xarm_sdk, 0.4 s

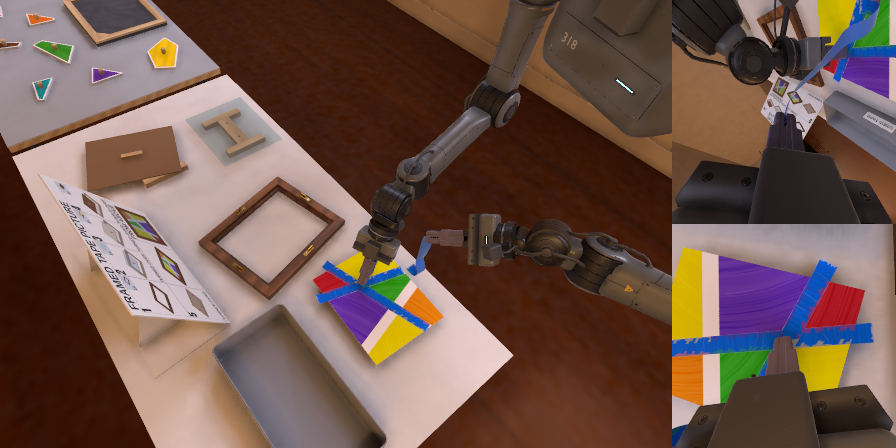R 456 -9 40, 39 32 -86, 64 -77 0, 0. L 354 56 257, 65 -61 -44, 28 74 -61, 1. Base. Camera 743 437 960, -25 -54 -80, -93 36 4
right.set_servo_cartesian([455.6, -9.1, 40.0, 180.0, -30.7, 39.6])
right.set_gripper_position(0)
left.set_servo_cartesian([353.6, 56.4, 257.0, -126.1, 41.0, -158.9])
left.set_gripper_position(13)
base.move(0.0, 0.0, 0.0)

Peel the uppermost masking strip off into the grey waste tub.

right.set_servo_cartesian([452.3, -11.5, 34.1, 180.0, -30.0, 39.5])
left.set_servo_cartesian([422.4, 100.7, 280.3, -125.3, 40.3, -146.1])
left.set_gripper_position(0)
base.move(0.0, 0.1, 0.0)
